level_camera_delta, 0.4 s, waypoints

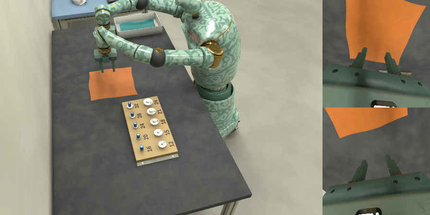R -316 966 1433, 0 100 -1, -99 0 -15, 50. L -284 966 1213, 0 100 0, 99 0 15, 50. Base. Camera 1078, 0 72 69, 100 0 0

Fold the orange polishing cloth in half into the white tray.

R500500501500500500500 L500500501500500500500 B502553532
